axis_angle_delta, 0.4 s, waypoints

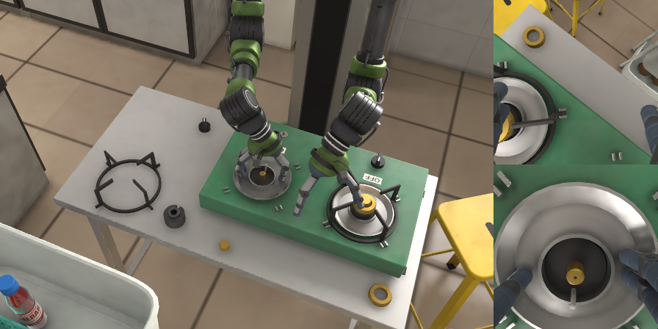R 528 187 96, 9 4 -99, 46 -89 0, 87, tips 0 -52 145, 12 51 147, -12 53 147. L 568 410 205, 27 32 -91, 77 -64 0, 126, tips 0 75 145, 12 -74 147, -12 -74 147. Base. Camera 1209 673 1211, -48 -38 -79, -63 77 1

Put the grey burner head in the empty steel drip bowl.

right position: -0.1 -1.0 3.7; rotation: 0.32 -0.90 -0.29 0.8; gripper: 8.8; thumb: 0.0 -0.1 0.0; index: 0.0 0.1 0.0; middle: 0.0 0.0 0.0
left position: 1.9 -3.8 -0.7; rotation: -0.05 0.09 -0.99 3.4; gripper: 10.4; thumb: 0.0 -1.5 0.0; index: 0.0 1.5 0.0; middle: 0.0 1.5 0.0
base: 0.0 0.0 0.0
